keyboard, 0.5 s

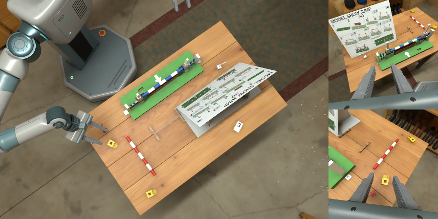R -278 1311 65, 51 82 -24, -42 -1 -91, 54. L 83 1141 612, 20 77 -61, -95 0 -31, 44. Base. Camera 2292, 0 99 14, 100 -1 0

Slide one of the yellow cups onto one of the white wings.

R> a6 f64 s7 e1 l1
